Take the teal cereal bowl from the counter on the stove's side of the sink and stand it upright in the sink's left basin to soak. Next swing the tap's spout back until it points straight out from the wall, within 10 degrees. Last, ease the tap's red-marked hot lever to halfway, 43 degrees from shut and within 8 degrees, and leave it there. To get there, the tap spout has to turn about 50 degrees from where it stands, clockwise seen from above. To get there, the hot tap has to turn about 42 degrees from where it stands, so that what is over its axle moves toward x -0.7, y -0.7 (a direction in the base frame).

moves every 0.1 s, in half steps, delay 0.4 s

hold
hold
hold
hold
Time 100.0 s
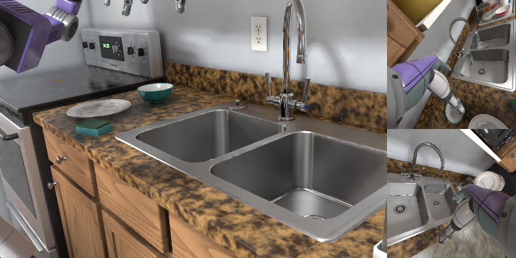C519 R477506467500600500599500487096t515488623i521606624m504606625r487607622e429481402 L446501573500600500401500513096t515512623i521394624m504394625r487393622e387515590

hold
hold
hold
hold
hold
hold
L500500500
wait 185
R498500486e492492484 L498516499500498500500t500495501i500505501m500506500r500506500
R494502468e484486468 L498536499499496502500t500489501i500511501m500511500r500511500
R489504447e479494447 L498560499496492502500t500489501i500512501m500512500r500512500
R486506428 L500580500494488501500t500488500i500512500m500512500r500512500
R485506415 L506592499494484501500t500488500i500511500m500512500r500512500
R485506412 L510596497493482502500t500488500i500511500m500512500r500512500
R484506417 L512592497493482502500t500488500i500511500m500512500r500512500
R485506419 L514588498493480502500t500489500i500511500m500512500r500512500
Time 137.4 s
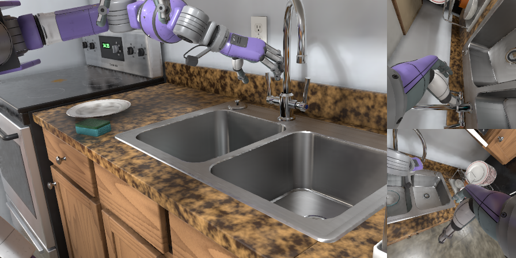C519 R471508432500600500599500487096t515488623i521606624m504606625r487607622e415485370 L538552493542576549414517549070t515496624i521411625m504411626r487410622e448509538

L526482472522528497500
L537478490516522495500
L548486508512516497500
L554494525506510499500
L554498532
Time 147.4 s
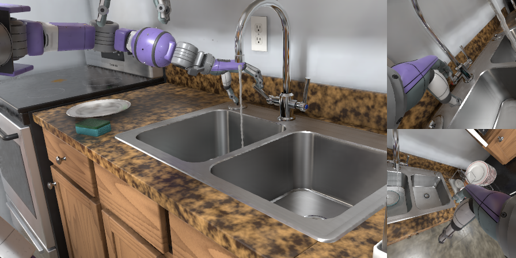C519 R470508432500600500599500487096t515488623i521606624m504606625r487607622e415486371 L536574543547588505412547501069t515496624i521410625m504413625r487410622e425526572

hold
Lm500499500
hold
Li500502500
hold
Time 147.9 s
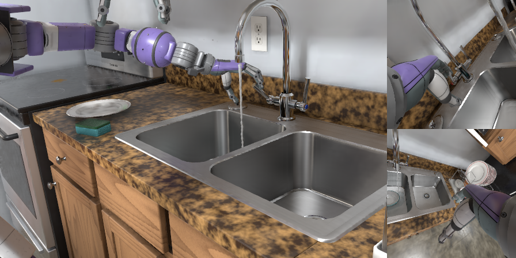C519 R471508432500600500599500487096t515488623i521606624m504606625r487607622e415486371 L536574543547588505412547501070t515496624i521410626m504412625r487410622e425526572

Li500502499
hold
hold
hold
hold
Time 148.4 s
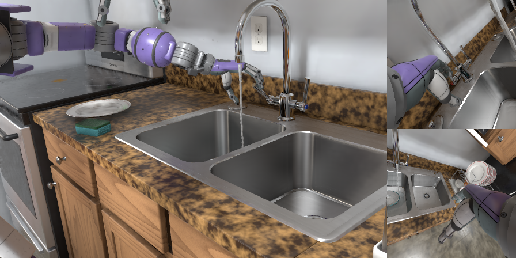C519 R471508432500600500599500487096t515488623i521606624m504606625r487607622e415486371 L536574543547588505412547501070t515496624i521411626m504411625r487410622e425526572

hold
hold
hold
Li499503501
hold
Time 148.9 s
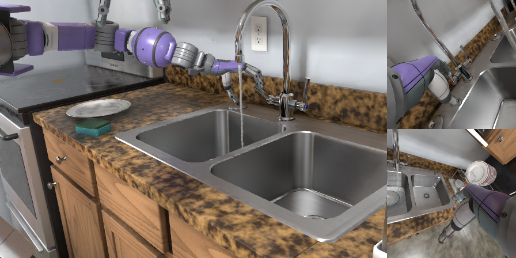C519 R471508432500600500599500487096t515488623i521606624m504606625r487607622e415486371 L536574543547588505412547501070t515496624i521410625m504411625r487410622e425526572

hold
hold
hold
hold
Li500502500
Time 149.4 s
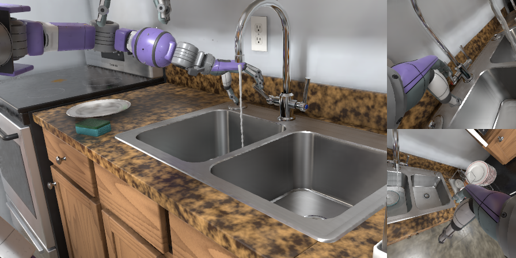C519 R471508432500600500599500487096t515488623i521606624m504606625r487607622e415486371 L536574543547588505412547501070t515496624i521411626m504411625r487410622e425526572

hold
hold
hold
hold
hold
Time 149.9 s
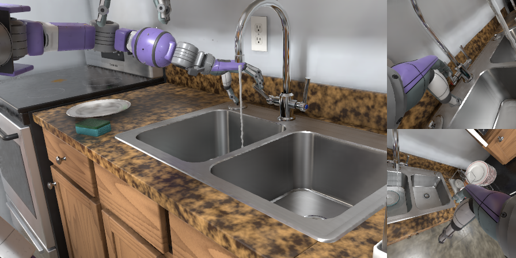C519 R471508432500600500599500487096t515488623i521606624m504606625r487607622e415486371 L536574543547588505412547501070t515496624i521411626m504411625r487410622e425526572

Li500502499
hold
hold
hold
hold
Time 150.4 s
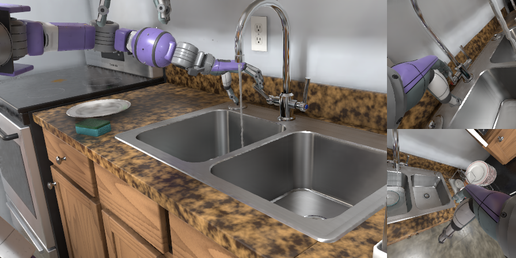C519 R471508432500600500599500487096t515488623i521606624m504606625r487607622e415486371 L536574543547588505412547501070t515496624i521411626m504411625r487410622e425526572

Li499503501
hold
hold
hold
hold
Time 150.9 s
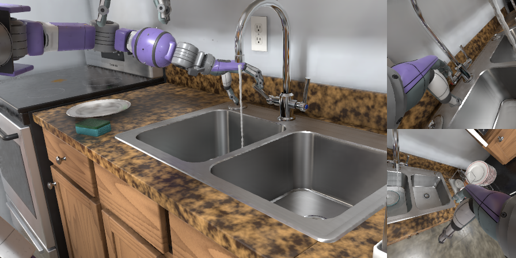C519 R471508432500600500599500487096t515488623i521606624m504606625r487607622e415486371 L536574543547588505412547501070t515496624i521410625m504411625r487410622e425526572

hold
hold
hold
hold
hold
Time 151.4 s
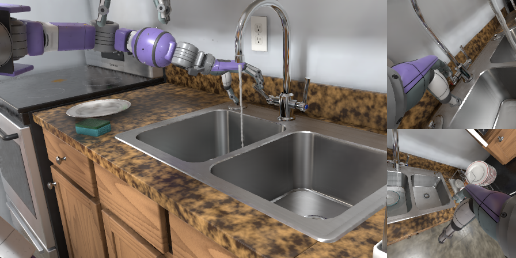C519 R471508432500600500599500487096t515488623i521606624m504606625r487607622e415486371 L536574543547588505412547501070t515496624i521411625m504411625r487410622e425526572

hold
hold
hold
hold
hold
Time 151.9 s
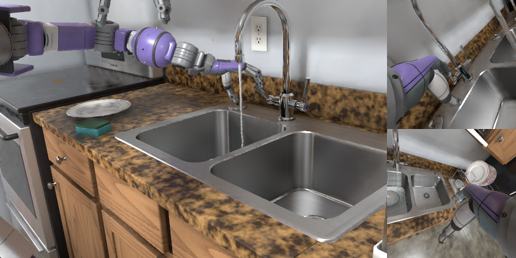C519 R471508432500600500599500487096t515488623i521606624m504606625r487607622e415486371 L536574543547588505412547501070t515496624i521411625m504411625r487410622e425526572

hold
hold
hold
hold
hold
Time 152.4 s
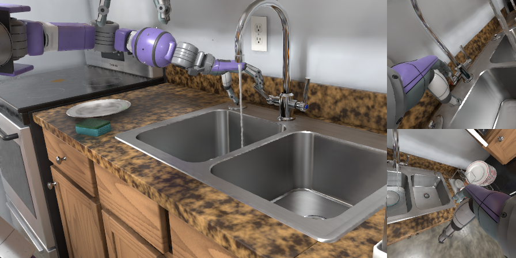C519 R471508432500600500599500487096t515488623i521606624m504606625r487607622e415486371 L536574543547588505412547501070t515496624i521411625m504411625r487410622e425526572

hold
Li500502500
hold
hold
hold
